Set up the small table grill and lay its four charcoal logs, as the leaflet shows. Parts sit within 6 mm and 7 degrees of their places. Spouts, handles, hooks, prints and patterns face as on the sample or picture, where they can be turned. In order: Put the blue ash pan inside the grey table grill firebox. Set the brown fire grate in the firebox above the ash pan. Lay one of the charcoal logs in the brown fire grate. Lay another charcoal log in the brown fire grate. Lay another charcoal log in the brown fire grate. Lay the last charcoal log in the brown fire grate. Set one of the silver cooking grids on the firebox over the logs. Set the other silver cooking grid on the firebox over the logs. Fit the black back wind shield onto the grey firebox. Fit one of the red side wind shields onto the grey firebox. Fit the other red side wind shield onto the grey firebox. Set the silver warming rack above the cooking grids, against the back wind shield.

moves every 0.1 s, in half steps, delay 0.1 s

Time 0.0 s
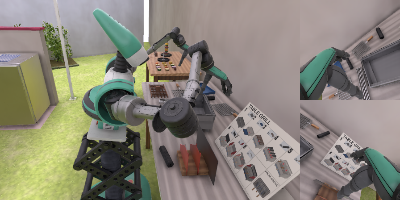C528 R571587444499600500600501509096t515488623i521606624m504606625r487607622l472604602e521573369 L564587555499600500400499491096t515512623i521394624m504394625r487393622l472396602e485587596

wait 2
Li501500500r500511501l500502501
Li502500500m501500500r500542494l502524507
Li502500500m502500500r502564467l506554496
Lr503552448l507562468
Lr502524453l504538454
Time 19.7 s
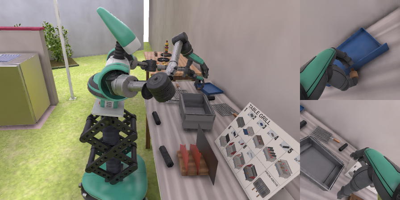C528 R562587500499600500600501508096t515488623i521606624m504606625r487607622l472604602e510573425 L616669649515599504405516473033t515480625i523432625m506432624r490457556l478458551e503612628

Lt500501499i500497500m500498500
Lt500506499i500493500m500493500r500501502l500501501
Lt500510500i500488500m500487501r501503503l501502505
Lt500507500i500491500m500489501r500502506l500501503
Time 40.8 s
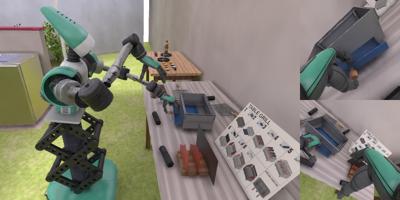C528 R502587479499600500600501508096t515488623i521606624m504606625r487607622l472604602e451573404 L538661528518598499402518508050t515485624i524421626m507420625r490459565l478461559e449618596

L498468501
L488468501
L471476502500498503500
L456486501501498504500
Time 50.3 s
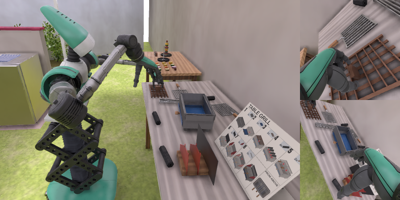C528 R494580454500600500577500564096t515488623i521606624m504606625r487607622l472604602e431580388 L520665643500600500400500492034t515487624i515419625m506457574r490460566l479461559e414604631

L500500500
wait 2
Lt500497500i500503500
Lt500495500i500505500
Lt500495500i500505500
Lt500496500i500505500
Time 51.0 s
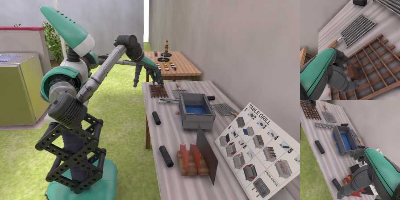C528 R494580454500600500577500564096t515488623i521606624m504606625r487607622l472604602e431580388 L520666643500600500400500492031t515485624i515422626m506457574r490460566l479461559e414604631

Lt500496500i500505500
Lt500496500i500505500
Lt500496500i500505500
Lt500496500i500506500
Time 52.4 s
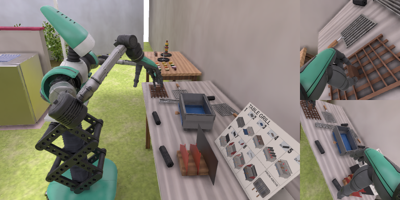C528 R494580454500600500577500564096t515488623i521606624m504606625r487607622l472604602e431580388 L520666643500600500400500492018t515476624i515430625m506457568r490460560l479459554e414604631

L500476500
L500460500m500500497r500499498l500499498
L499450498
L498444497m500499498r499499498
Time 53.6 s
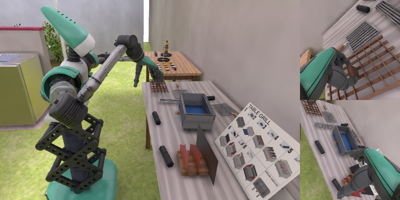C528 R494580455500600500577500564096t515488623i521606624m504606625r487607622l472604602e431580388 L520653643500600500400500492018t515476624i515430625m506456563r490458556l478459551e413601632

hold
L498490497
hold
hold
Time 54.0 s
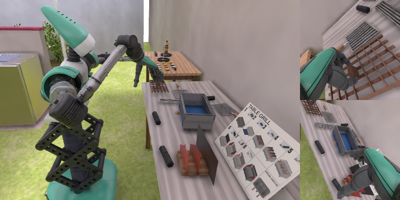C528 R494580455500600500577500564096t515488623i521606624m504606625r487607622l472604602e431580388 L520653643500600500400500492018t515476624i515430625m506456563r490458556l478459551e413601632

L498490497
hold
hold
L497486500
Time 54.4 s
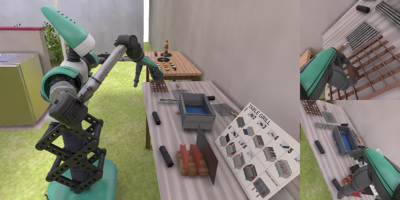C528 R494580455500600500577500564096t515488623i521606624m504606625r487607622l472604602e431580388 L520653643500600500400500492018t515476624i515430625m506456563r490458556l478459551e413601632

L497478500
L499468498
L499460496
L498456497
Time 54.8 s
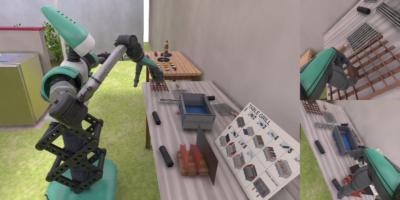C528 R494580455500600500577500564096t515488623i521606624m504606625r487607622l472604602e431580388 L520650643500600500400500492018t515476624i515430625m506456563r490458556l478459551e412600632

L497458500
L497466500
L499476498
hold
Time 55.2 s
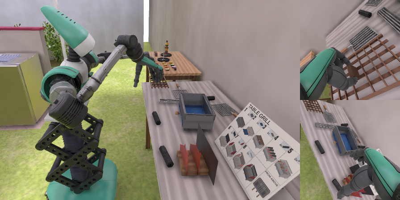C528 R494580455500600500577500564096t515488623i521606624m504606625r487607622l472604602e431580388 L520644643500600500400500492018t515476624i515430625m506456563r490458556l478459551e412599633

L499488498
hold
hold
hold
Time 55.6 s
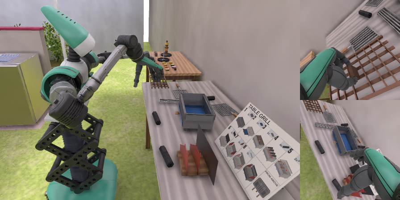C528 R494580455500600500577500564096t515488623i521606624m504606625r487607622l472604602e431580388 L520643643500600500400500492018t515476624i515430625m506456563r490458556l478459551e413599633

hold
B504500500
B510500500
B518500500
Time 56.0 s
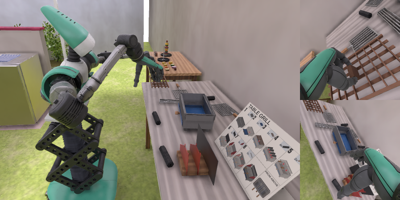C528 R495579455500600500577500564096t515488623i521606624m504606625r487607622l472604602e431580388 L521643643500600500400500492018t515476624i515430625m506456563r490458556l478459551e413599633

B524500500
B530500501
L502494499 B534499501
B536499500
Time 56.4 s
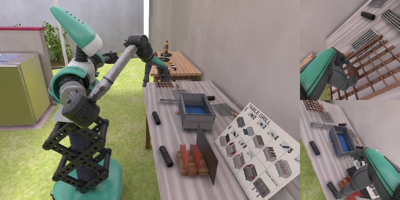C528 R507580456500600500577500564096t515488623i521606624m504606625r487607622l472604602e441580389 L532643644500600500400500492018t515476624i515430625m506456563r490458556l478459551e423599633

B537500500
B536500501
B534499501
B530499500
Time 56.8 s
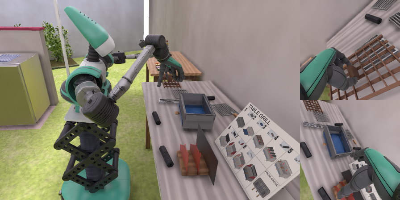C528 R523580457500600500577500564096t515488623i521606624m504606625r487607622l472604602e457580390 L548643645500600500400500492018t515476624i515430625m506456563r490458556l478459551e438599635

B526500500
B519500500
B512500500
hold
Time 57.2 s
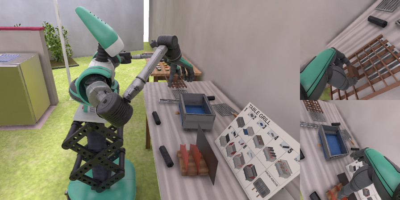C528 R533580458499600500577500564096t515488623i521606624m504606625r487607622l472604602e468580391 L559644646500600500400500492018t515476624i515430625m506456563r490458556l478459551e450599635

hold
hold
hold
hold
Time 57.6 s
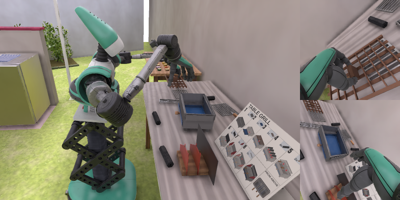C528 R533579458500600500577500564096t515488623i521606624m504606625r487607622l472604602e469580391 L558643646500600500400500492018t515476624i515430625m506456563r490458556l478459551e451599636

hold
hold
hold
hold
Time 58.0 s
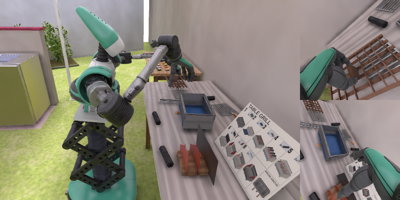C528 R533580458500600500577500564096t515488623i521606624m504606625r487607622l472604602e469580391 L559643646500600500400500492018t515476624i515430625m506456563r490458556l478459551e451599636

L498488494
L500488490
L501482482
L502478470
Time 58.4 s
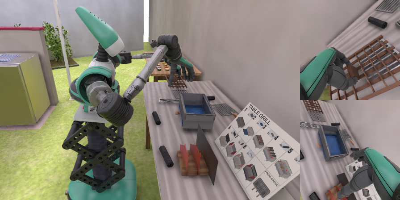C528 R533580458500600500577500564096t515488623i521606624m504606625r487607622l472604602e469580391 L559643645500600500400500492018t515476624i515430625m506456563r490458556l478459551e451599636

L504472459500502500500
L503468452
L506462442500502500500
L509460433
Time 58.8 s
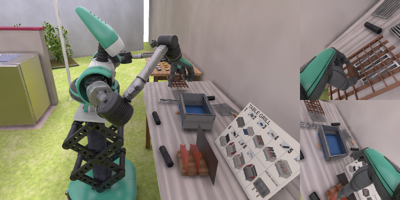C528 R533580458500600500577500564096t515488623i521606624m504606625r487607622l472604602e469580391 L560638636500600500400500493018t515476624i515430625m506456563r490458556l478459551e451598635

L510456424500502500500
L509454420500504500500
L509456417
L510458419500502500500
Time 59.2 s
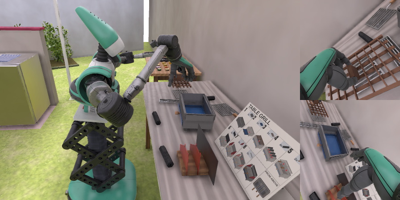C528 R533580458500600500577500564096t515488623i521606624m504606625r487607622l472604602e469580391 L562631620500600500400500495018t515476624i515430625m506456563r490458556l478459551e455598634

L510464419500504500500e530494487
L509468417e533492484
L509474417500502500500
L510476419499502498500
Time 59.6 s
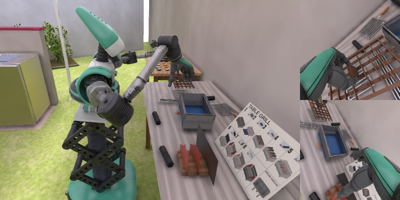C528 R533580458500600500577500564096t515488623i521606624m504606625r487607622l472604602e470580391 L565625602500600500400500497018t515476624i515430625m506456563r490458556l478459551e462597631

L509484420499504498500
L509486420
L508490418500502500500
L509490417500502500500
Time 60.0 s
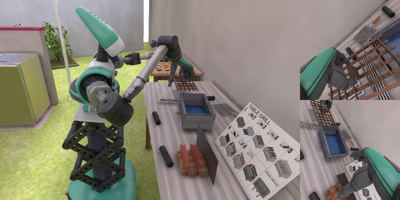C528 R533580458500600500577500564096t515488623i521606624m504606625r487607622l472604602e469580391 L567624585500600500400500499018t515476624i515430625m506456563r490458556l478459551e470598626

L510492419500504500500e540496467
L510490419e539494465
L509492420e539498462
L508494418500502500500e539500459
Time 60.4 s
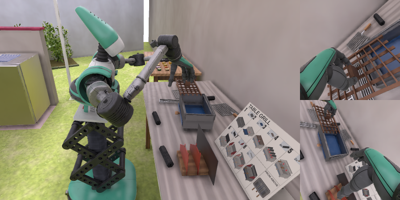C528 R533580458500600500577500564096t515488623i521606624m504606625r487607622l472604602e469580391 L570624567500600500400500501018t515476624i515430625m506456563r490458556l478459551e479598619

L510494419500504500500e539498455
L510494419e536494455
L508498418500502497500
L509498420500502497500
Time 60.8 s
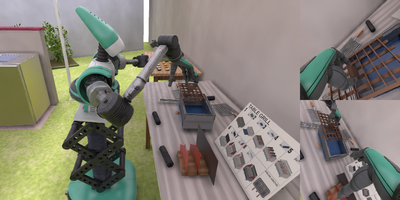C528 R533580458500600500577500564096t515488623i521606624m504606625r487607622l472604602e469580391 L572625550499600500400499503018t515476624i515430625m506456563r490458556l478459551e487598609

L510498424500504500500
L507498431
L505500441
L505498451499502498500
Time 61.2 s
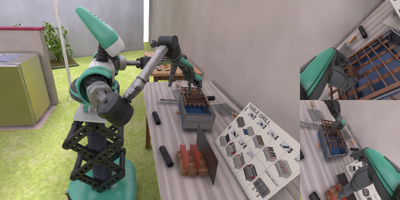C528 R533580458500600500577500564096t515488623i521606624m504606625r487607622l472604602e469580391 L574626534499600500400499504018t515476624i515430625m506456563r490458556l478459551e494598598

L503498462
L501496469
L500494480
L499492488
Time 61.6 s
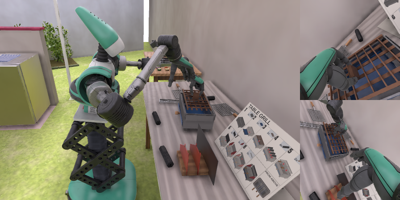C528 R533580458500600500577500564096t515488623i521606624m504606625r487607622l472604602e469580391 L575627526500600500400500505018t515476624i515430625m506456563r490458556l478459551e496599591

L498492494
hold
hold
hold
